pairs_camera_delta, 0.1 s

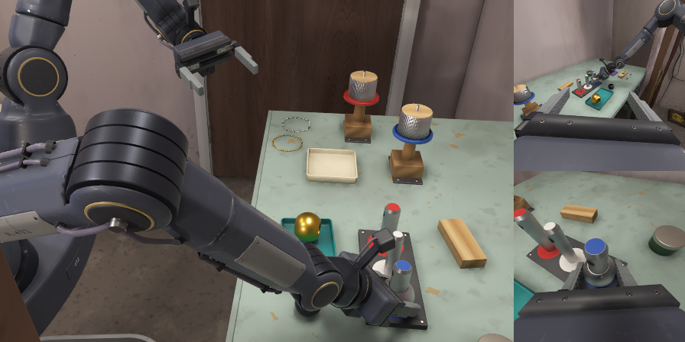R 227 200 802, 71 28 65, 46 52 -72, 55. L -59 -182 964, 53 63 -57, -85 41 -35, 110. Camera 1464, -1 -81 -58

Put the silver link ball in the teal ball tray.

R: position x=+0 y=-4 z=-3 grip=-10 | L: position x=+0 y=+0 z=+0 rotation rx=+0.0 ry=+0.0 rz=+0.0
